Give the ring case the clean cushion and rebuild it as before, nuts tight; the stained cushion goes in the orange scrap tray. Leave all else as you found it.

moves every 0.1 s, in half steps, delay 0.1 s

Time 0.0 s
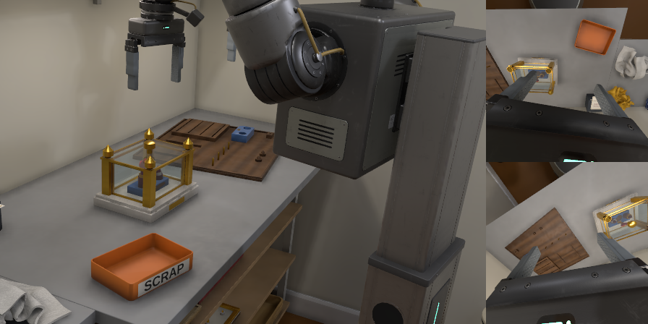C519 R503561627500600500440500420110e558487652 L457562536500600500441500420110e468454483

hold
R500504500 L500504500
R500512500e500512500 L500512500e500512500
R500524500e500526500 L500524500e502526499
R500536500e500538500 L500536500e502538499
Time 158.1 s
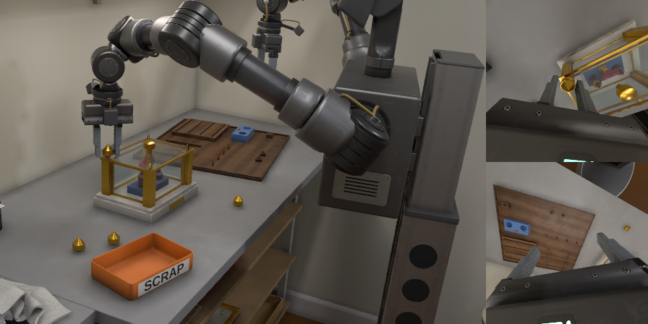C519 R519581664500600500523500403110e569508703 L425616573500600500595500531033e474534533

hold
hold
hold
L500500500500494500487
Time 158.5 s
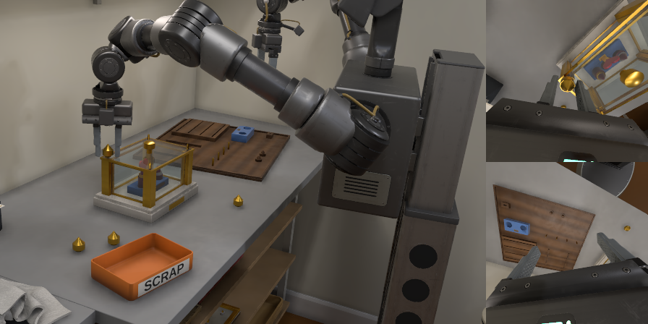C519 R519581664500600500523500403110e569508703 L425616573500600500599500514033e475534533

L500500500500482500500
L500500500500446500500
L498500498500412500492
L498500498500398500500
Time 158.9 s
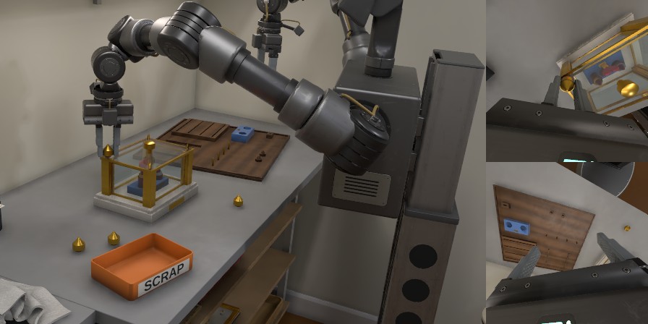C519 R519581664500600500523500403110e569508703 L425616573500600500591500541025e474535532

L498500498500394500500e496510501
L498500498500394500500e500502502
L498500498500394500500e500498502
L496500499500394500500e500498500
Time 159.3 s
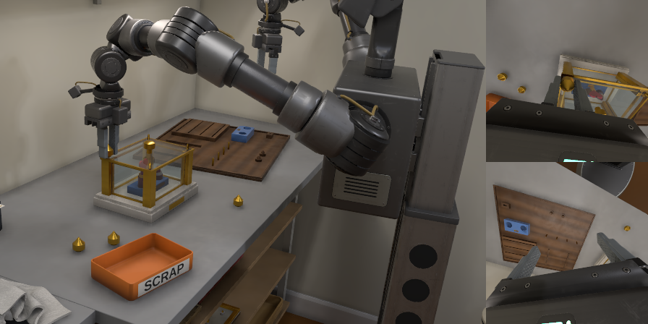C519 R519581664500600500523500403110e570509703 L426616573500600500537500593025e473537532

L496500499500394500500e500500500
L496500497500392500500e500502500
L496500497500394500500e502500500
L496500497500394502500e500498498
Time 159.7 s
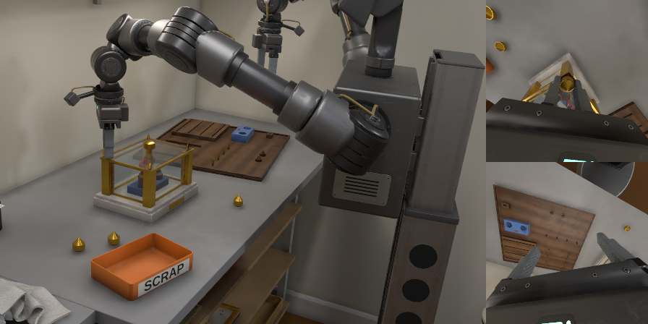C519 R519581664500600500523500403110e569508703 L426616573501600500460500592025e473537532

L498500496500394502500e498500496
L498500496500392500500e500500500
L498500496500394500500e500498502
L498500496500394500500e500498500
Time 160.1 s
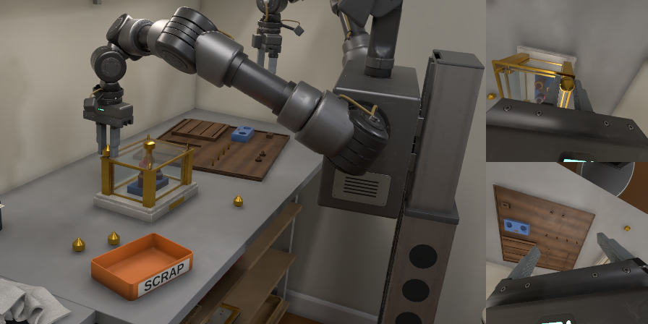C519 R519581664500600500523500403110e570508703 L425616574500600500407500536025e473537532

L498500496500394500500e500500500
L497500494500394500500e498502502
L499500496500394500500e500500500
L499500496500394500500e500498500
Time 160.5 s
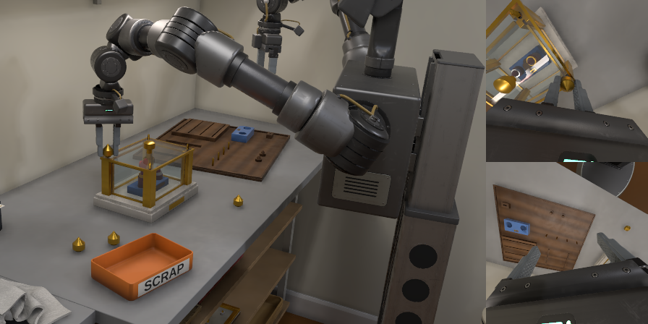C519 R519581664500600499523500403110e569508703 L425616573500600500409500459025e473538532

L499500496500394500500e500500500
L499500496500394500500e500500498
L499500496500402500500
L499500496500438500500
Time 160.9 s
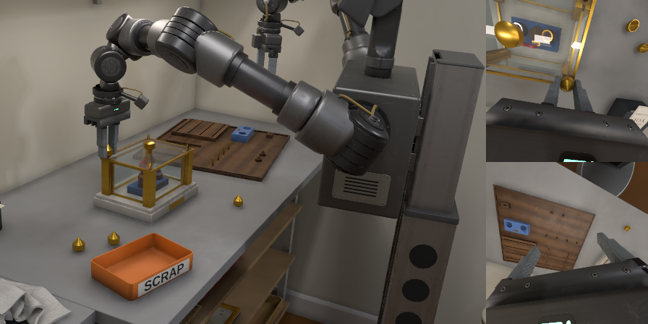C519 R519581664500600500523500403110e569508703 L425616573500600500464500407025e473537532

L499500496500478500500
hold
hold
L499500496500508500510
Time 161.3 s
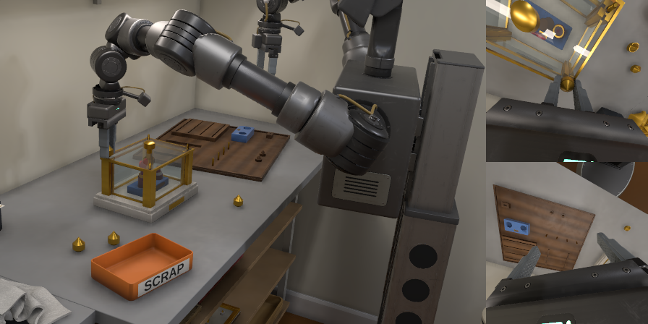C519 R519581664500600500523500403110e569508703 L425616573500600500482500402025e472539532

L499500496500520500508
L500500498500554500500
L502500500500588500500
L502498502500602500500e512474502
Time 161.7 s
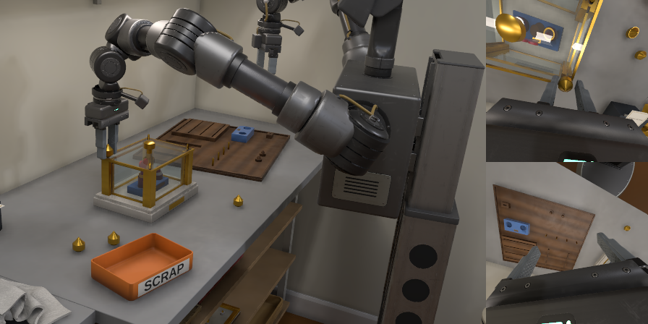C519 R519581664500600500523500403110e569508703 L425616573500600500455500411033e473538532

L500498500500604500500
L500498500500606500500e506490503
L500500500500604500500e500502500
L500502500500604500500e498502500
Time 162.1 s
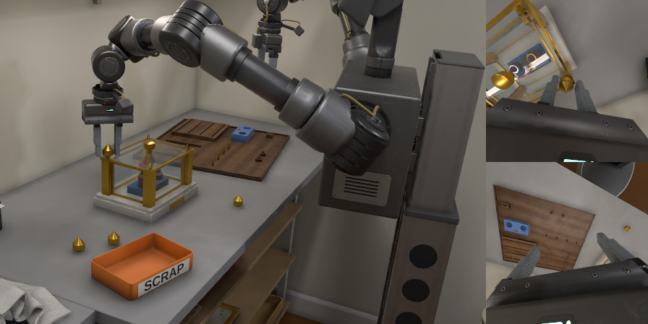C519 R519581664500600500523500403110e569508703 L425615573500600500405500469033e475534533

L500500500500604500500e498502500
L500500500500606500500e500500500
L500500500500606502500e500498500
L500500500498604502500e500500500
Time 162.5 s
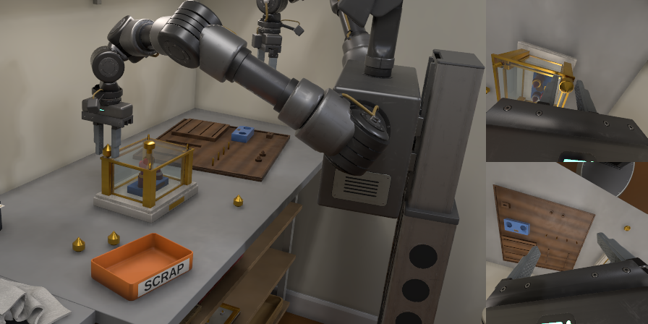C519 R519581664500600500523500403110e569508703 L425616573500600500411500545033e474534533

L500500498498604500500e500502500
L500500500500604500500e500500500
L500500500500604500500e500500498
L500498500500604500500e502498500
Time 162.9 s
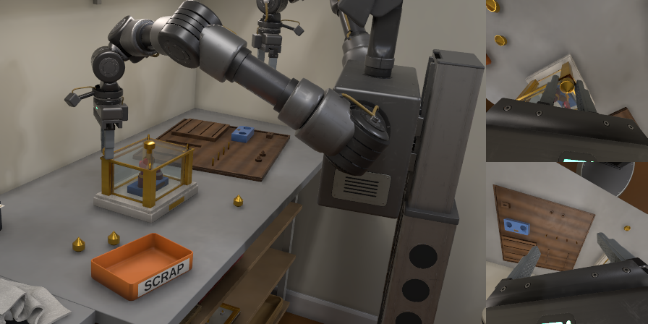C519 R519581664500600500523500403110e569508703 L425616573500600500478500597033e474534533

L500498500500606500500e502498500
L502500500500606500500e500500500
L502500500500606500500e498502498
L500500500500604500500e498502500
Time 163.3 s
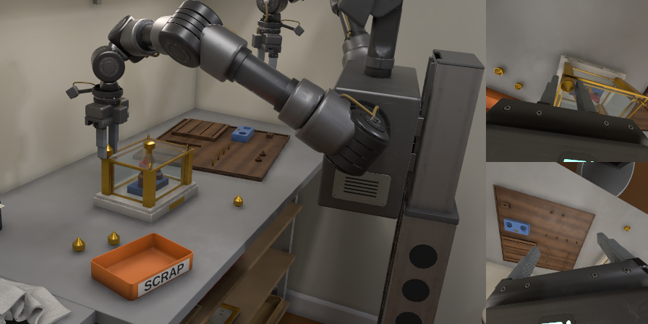C519 R519581664500600500523500403110e570508703 L425616573500600500545500589033e475534533

L500500500500604500500e500500500
L500500500500606500500e502498500
L500500500500600500500e500502500
L500500500500560500500
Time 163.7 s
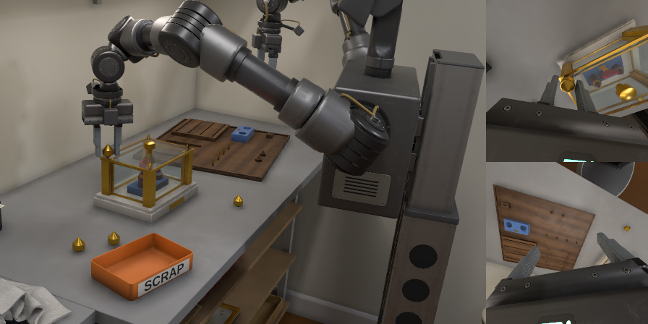C519 R519581664500600500523500403110e569508703 L425616573500600500595500531033e475534533

L500500498500522500500
hold
hold
L500500500500492500487
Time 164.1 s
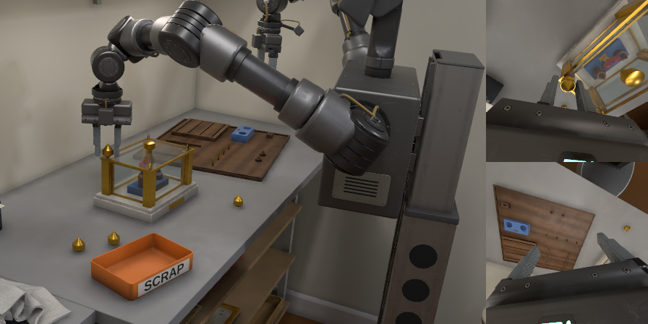C519 R519581664500600500523500403110e569508703 L425616573500600500599500513033e475534533

L500500500500480500500
L500500500500446500500
L498498500500412502500
L498498500500396502500
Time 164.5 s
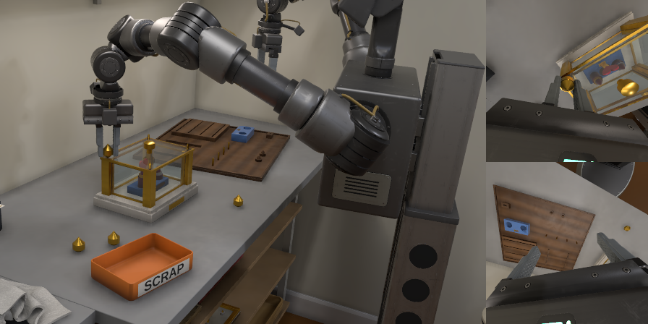C519 R519581664500600500523500403110e570508703 L426616573500600500592500540023e474535533

L496500501500394500495e496510501
L496500501500394500500e501502504
L496500499500392502500e502496498
L496500499500394502500e500498500
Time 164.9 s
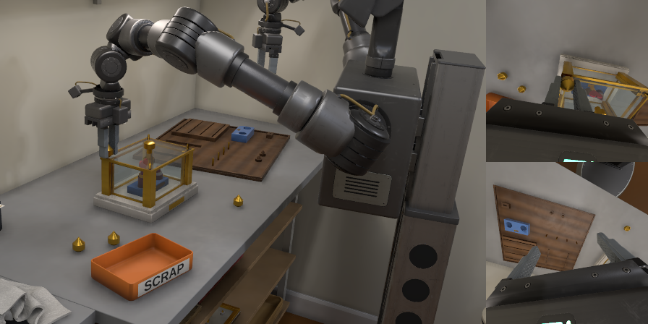C519 R519581664500600500523500403110e569508703 L426616573500600500537500593023e473538532

L496498499500394500500e500500500
L496500497500394500500e500502500
L496500497500394502500e500498500
L496500497500392502500e500498500
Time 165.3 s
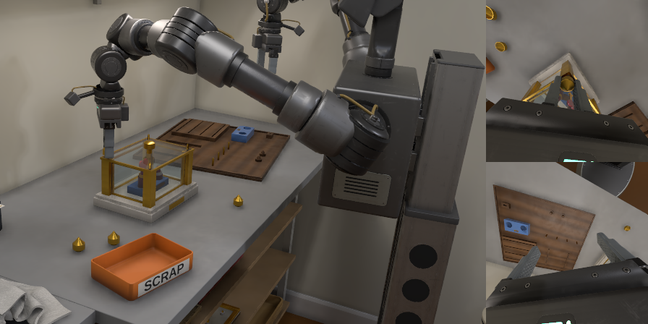C519 R519581664500600500523500403110e570508703 L426616573500600500460500592023e473538532

L496500497500392500500e500500500
L495500495500392500500e500500500
L497500494500394502500e499496496
L497500494500394500500e500498498
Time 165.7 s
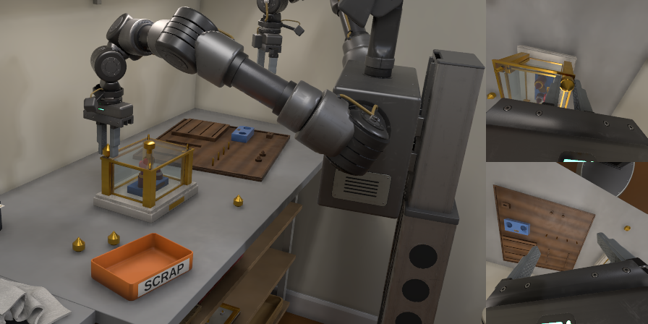C519 R519581664500600499523500403110e570508703 L425616574500600500404500527023e473537532

L497500494500394500500e500500500
L497500494500394500500e498502502
L499500494500394500500e498500500
L499500494500394500500e500498498
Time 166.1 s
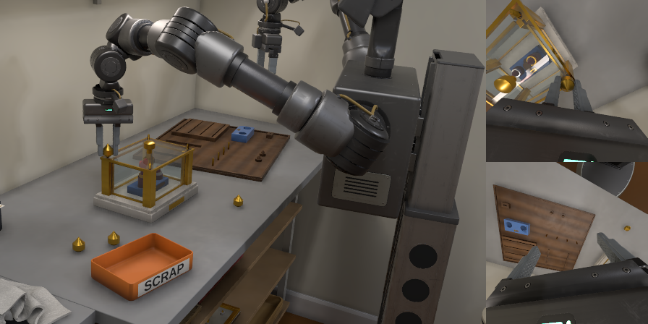C519 R519581664500600499523500403110e570508703 L425615574500600500408500460023e473538532

L499500494500394500500e500500500
L501500494500394500500e498500500
L501500496500400500500
L501500496500438500500
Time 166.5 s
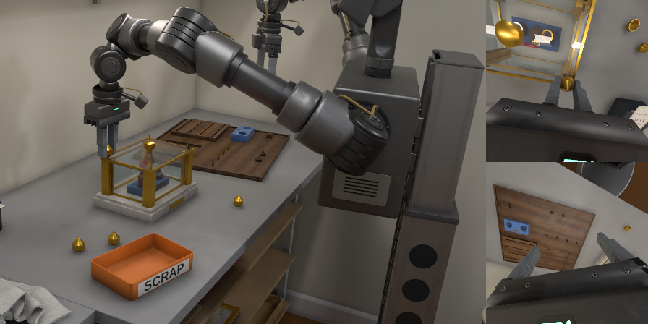C519 R519581664500600500523500403110e570508703 L425615573500600500463500407023e473538532

L501500496500476500500
hold
hold
L500500498
hold
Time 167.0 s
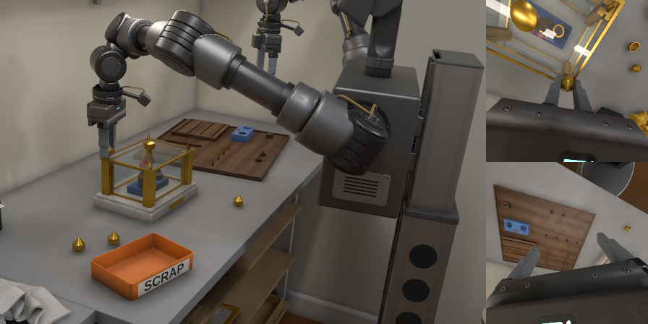C519 R519581664500600500523500403110e569508703 L425615573499600500481500402023e472539532

hold
hold
L500500500
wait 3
L500500500500502500510
L502500498500506500500
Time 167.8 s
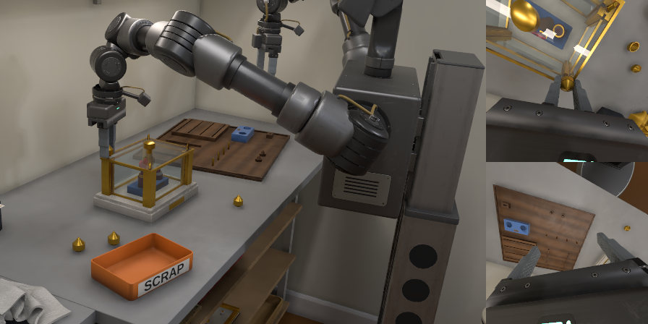C519 R519581664500600500523500403110e569508703 L425615573500600500481500402023e472539532

L501500496500518500500
L502498498500552500500e508482501
L500498500500586500500
L502498500498602500500
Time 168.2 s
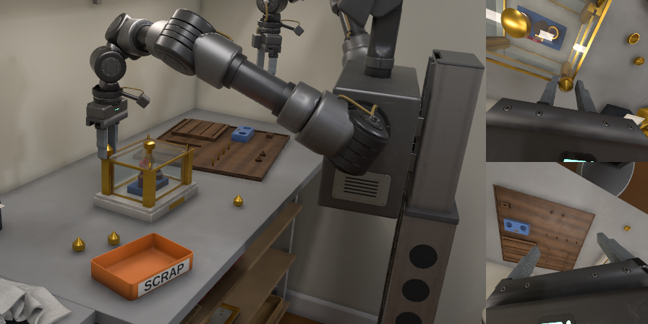C519 R519581664500600500523500403110e570509703 L425615573500600500455500411033e474536532

L500500500498606500500
L500500500500606500500e504490501
L500500498500604500500e498500498
L500500498500604500500
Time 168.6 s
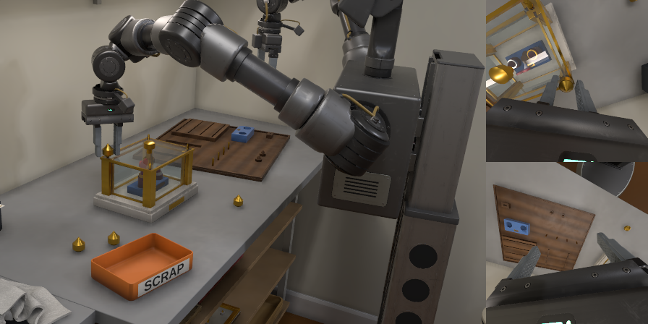C519 R519581664500600500523500403110e570508703 L425615573500600500405500469033e475534533

L500500500500604500500e498502500
L502498500500604500500e498504500
L500500500500604500500e500502500
L500500500500604500500e500500502
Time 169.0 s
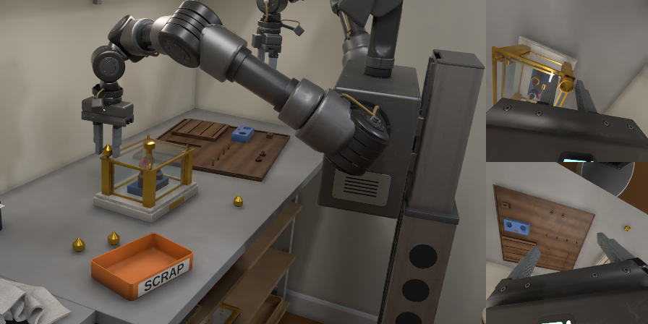C519 R519581664500600500523500403110e570508703 L425615573500600500407500536033e474534533

L500500500500604500500e500500500
L500500500500604500500e498502500
L500500500498604502500e500500500
L500500500500604502500e500498500
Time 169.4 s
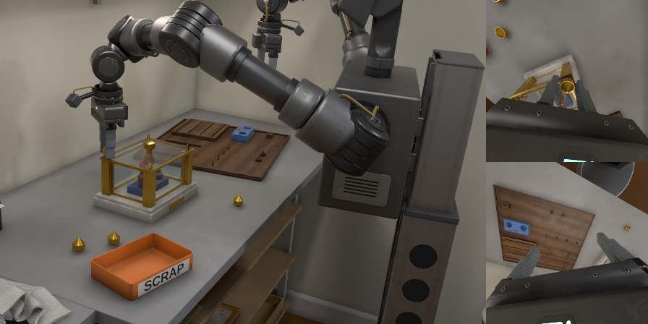C519 R519581664500600500523500403110e569508703 L425615573500600500459500591033e474534533

L500500500500606500500e500500500
L500498500500606500500e500500500
L502500500500606500500e500498500
L500500500500606500500e500500500
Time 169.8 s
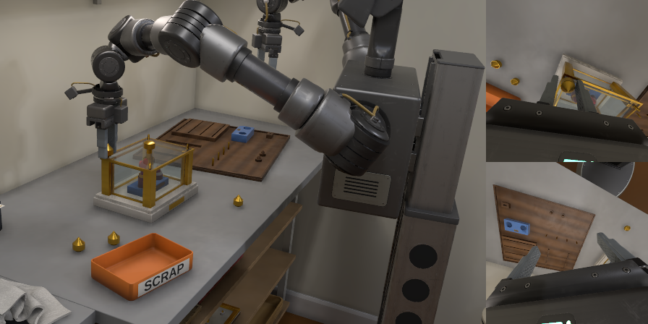C519 R519581664500600500523500403110e570508703 L425615573500600500536500593033e475534533

L500500500500606500500e500500500
L500500500500604500500e498502500
L500498498498598500500e500502500
L500500498500560500500
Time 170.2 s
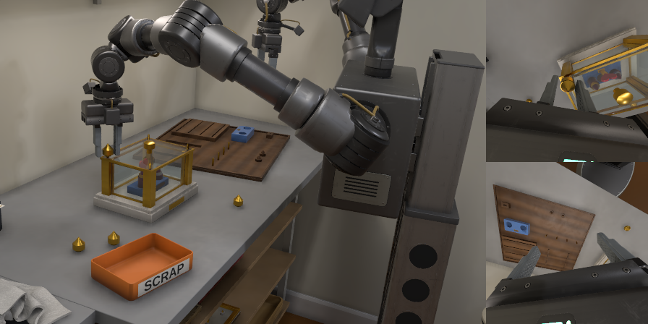C519 R519581664500600500523500403110e569508703 L425615573500600500592500540033e475534533

L500500500500522500500
hold
hold
L500500500500492500487
